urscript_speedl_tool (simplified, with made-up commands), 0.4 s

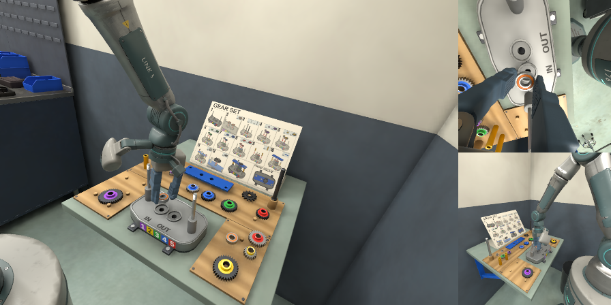R -145 427 487, -8 99 -6, -83 -10 -54, 33. Base. Camera 503, 7 45 89, 99 -16 0

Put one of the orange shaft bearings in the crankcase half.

speedl(in_tool([0.006, 0.005, 0.032, 0.00, -0.01, -0.02]), a=5)
rq_move(190)
set_base([0.000, 0.000, 0.000])
